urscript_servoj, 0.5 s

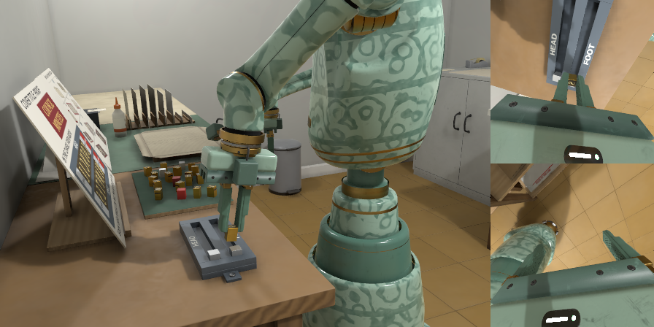R joints -28 53 6 112 74 -89 41, 250 -443 745, 0 1 -100, -1 -100 -1, 110. L joints 1 106 -35 117 87 -46 -25, 329 502 882, 16 7 -98, -92 -35 -18, 16. Torso joints 338. Base. Camera 270 1151 1181, 5 -95 -29, -100 -3 -5
servoj([-0.4848, 0.9197, 0.1118, 1.9631, 1.2986, -1.5506, 0.7120]) # right
rq_move(0) # right
servoj([0.0171, 1.8577, -0.6140, 2.0456, 1.5239, -0.8069, -0.4282]) # left
rq_move(218) # left
set_torso([0.338])
set_base([0.000, 0.000, 0.0000])

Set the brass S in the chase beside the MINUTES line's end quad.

servoj([-0.0058, 1.8059, -0.6102, 2.0225, 1.4799, -0.8202, -0.4154]) # left
rq_move(255) # left
set_base([0.000, 0.000, -0.0002])
